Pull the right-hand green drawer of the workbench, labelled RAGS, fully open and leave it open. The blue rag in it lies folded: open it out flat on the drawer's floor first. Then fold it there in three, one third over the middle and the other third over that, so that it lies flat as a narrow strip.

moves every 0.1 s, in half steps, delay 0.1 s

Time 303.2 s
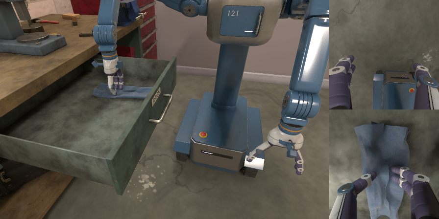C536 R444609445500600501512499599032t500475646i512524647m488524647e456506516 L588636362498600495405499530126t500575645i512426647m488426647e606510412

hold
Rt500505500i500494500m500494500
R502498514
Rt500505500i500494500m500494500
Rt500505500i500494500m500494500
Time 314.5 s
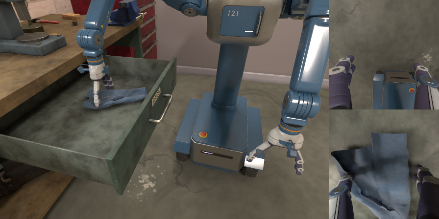C536 R432610435501600499509501600126t500425645i512574646m488574646e461501497 L588636362498600495405499530126t500575645i512426647m488426647e606510412

R504496500
R504496500
R503496499
R503496499502502501500
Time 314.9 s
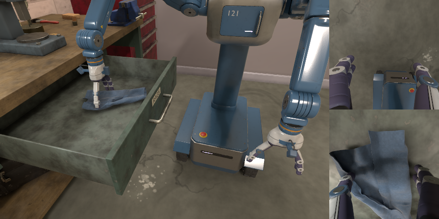C536 R433610433500600499509501600126t500425645i512574646m488574646e462500494 L588636362498600495405499530126t500575645i512426647m488426647e606510412

R503496499
R503496499
R502498501500500500500
R503498503
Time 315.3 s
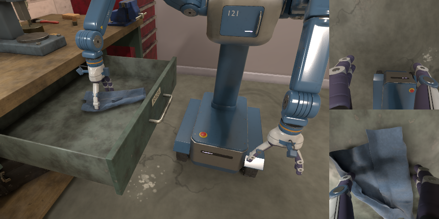C536 R433610431500600499510501600126t500425645i512574647m488574646e463500491 L588636362498600495405499530126t500575645i512426647m488426647e606510412

hold
hold
hold
R500482509
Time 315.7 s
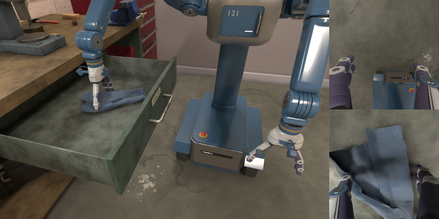C536 R433610430500600499510501600126t500425645i512574647m488574646e463500490 L588636362498600495405499530126t500575645i512426647m488426647e606510412

R500468509
R502458510500500500500
R507456510500498500500
R516450509500492500500
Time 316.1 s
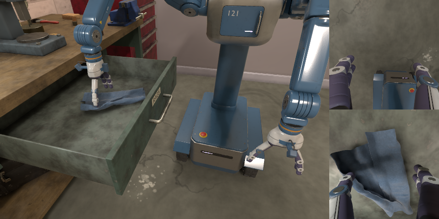C536 R433603430500600499509501600126t500425645i512574647m488574646e463497494 L588636362498600495405499530126t500575645i512426647m488426647e606510412

R524442509502486501500
R533438511502480501500
R535438510503480499500
R531448510501482498500
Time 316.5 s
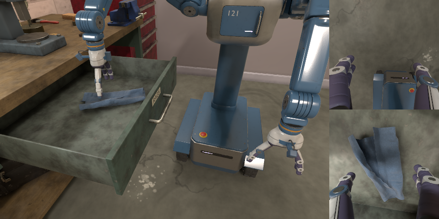C536 R439591430500600499496500600126t500425645i512574647m488574646e466491500 L588636362498600495405499530126t500575645i512426647m488426647e606510412

R524458509501486498500
R513476510
R505490509
hold
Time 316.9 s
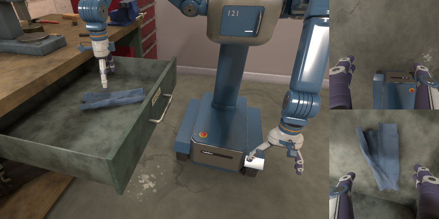C536 R442586430500600500490500599126t500425645i512574647m488574646e467488502 L588636362498600495405499530126t500575645i512426647m488426647e606510412

R500498509500500500500
R500498509
hold
Rt500505500i500494500m500493500
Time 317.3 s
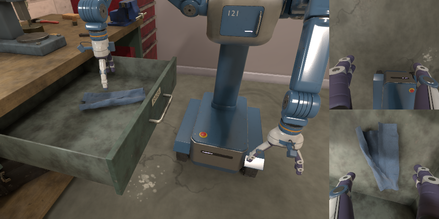C536 R442586431500600499489501599126t500425645i512574647m488574646e467488502 L588636362498600495405499530126t500575645i512426647m488426647e606510412

R500500509500496500500t500513500i500488500m500487500
R500504509500492500500t500512500i500489500m500488500
R500506509500490500500t500510500i500490500m500488500
R500506509498488499500t500507500i500489500m500488500
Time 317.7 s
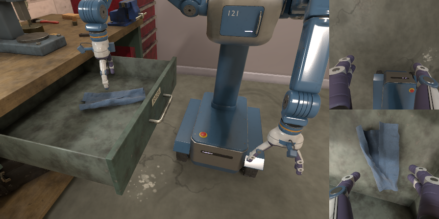C536 R442587431500600499484501599104t500439646i512560647m488559647e467489502 L588636362498600495405499530126t500575645i512426647m488426647e606510412

R500504509498488499500t500505500i500489500m500488500
R499506511498488499500t500505500i500490500m500488500
R499506511498488499500t500506500i500489500m500488500
R498508510498486499500t500508500i500489500m500488500
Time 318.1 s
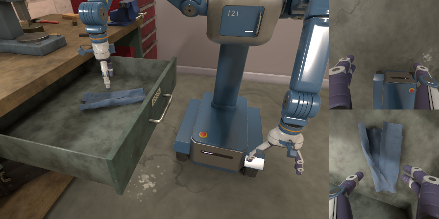C536 R442589431501600498476502597083t500446646i512547647m488544647e465490503 L588636362498600495405499530126t500575645i512426647m488426647e606510412

R498508510500484500500t500509500i500489500m500488500
R499508511500484500500t500509500i500489500m500488500
R500508509498486499500t500509500i500488500m500488500
R500508509498486499500t500509500i500488500m500488500
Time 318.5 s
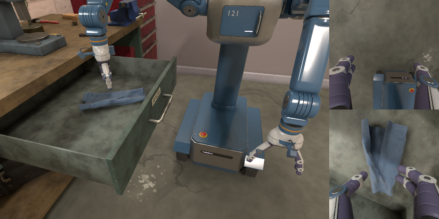C536 R441591431502600498466503594061t500455646i512536647m488531647e465491502 L588636362498600495405499530126t500575645i512426647m488426647e606510412

R499508511498486499500t500511500i500487500m500489500
R499506511498486499500t500512500i500488500m500495500
R499506511499486497500t500512500i500494500m500496500
R499506511500486500500t500513500i500496500
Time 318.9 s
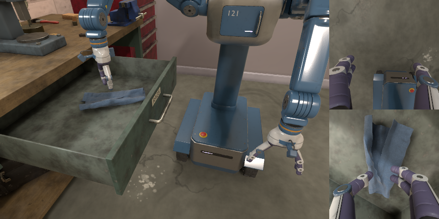C536 R441593431503600496456505590035t500468646i512521647m488521647e464492503 L588636362498600495405499530126t500575645i512426647m488426647e606510412

R499508511500486500500t500504499i500495499m500496499
R500508509498484499500t500513495i500488496m500489496
R500508509498486499500t500505499i500497499m500497500
R499508511498486499500t500511497i500495498m500494498
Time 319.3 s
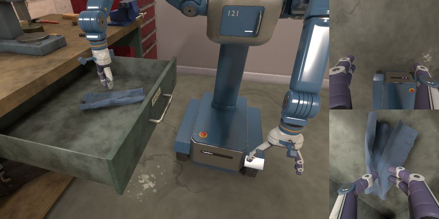C536 R441595431504600496447506584015t500481643i512513645m488513645e463493502 L588636362498600495405499530126t500575645i512426647m488426647e606510412

R499508511498486499500t500498502i500506502m500506502
R499506511498486499500
R499506511498486499500
R499506511498486499500
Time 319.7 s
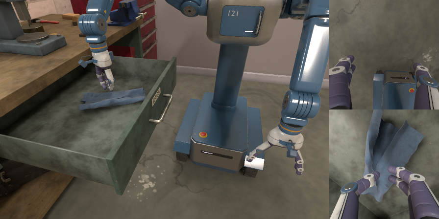C536 R440597431505600495438507578018t500482645i512517647m488517646e463495502 L588636362498600495405499530126t500575645i512426647m488426647e606510412

R500506509500486500500i500501500
R500506509500486500500
R500504509498488499500
R499504511498490499500
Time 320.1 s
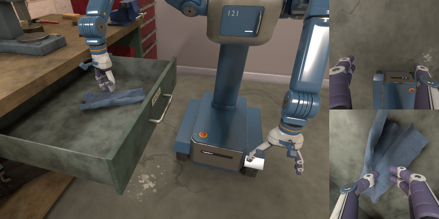C536 R440599431506600495430508571020t500481645i512518647m488519647e462495501 L588636362498600495405499530126t500575645i512426647m488426647e606510412

R499504511500492500500
R500504509500492500500
R502512510
R502520510
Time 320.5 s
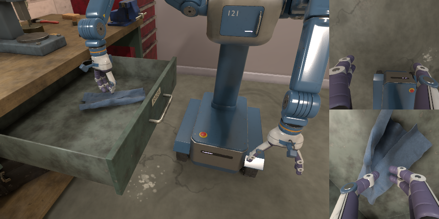C536 R440601431506600494426509567020t500481645i512518647m488519647e462497501 L588636362498600495405499530126t500575645i512426647m488426647e606510412

R502526510
R500526509500500500500
R502526510
R502522510
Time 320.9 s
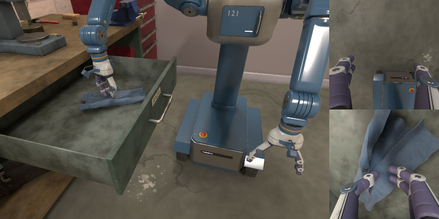C536 R440607431507600494426509566020t500481645i512518647m488519647e461499498 L588636362498600495405499530126t500575645i512426647m488426647e606510412

R502512510
hold
hold
R505500509t500493500i500508500m500507500
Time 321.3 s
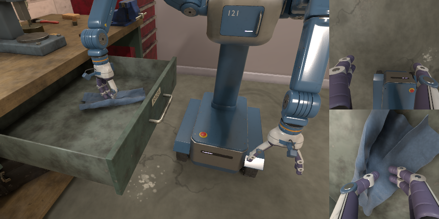C536 R440609431506600494426508566020t500481645i512518646m488518646e461499497 L588636362498600495405499530126t500575645i512426647m488426647e606510412

R509500509502500501500t500482500i500523500m500522500
R512500508504500502500t500471501i500539499m500538499
R512500508t500461499i500553495m500552495
R511502509502502501500t500446496i500563489m500562489
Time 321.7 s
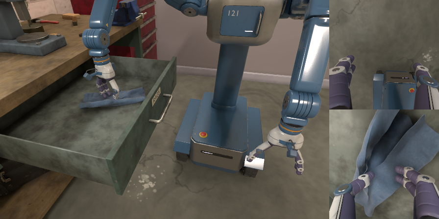C536 R441609431505600496426507566054t500466646i512538646m488538646e462499496 L588636362498600495405499530126t500575645i512426647m488426647e606510412

R511504509t500449492i500552487m500552487
R511502509502500501500t500480497i500530487m500522494
R511496509t500501502i500494505m500491506
R511492509498500499500t500508504i500481511m500481510
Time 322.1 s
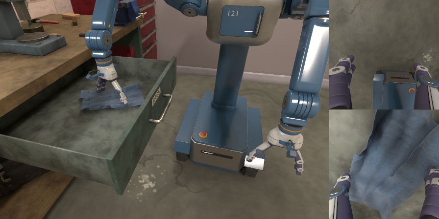C536 R443610431504600497425505567126t500417642i512596634m488593636e463498495 L588636362498600495405499530126t500575645i512426647m488426647e606510412

R509492509495502496500t500506502i500480511m500484508
R509494509496500494500t500503501m500491504
R511496509495500491500i500492503m500492503
R511496509493500490500i500493503m500492503
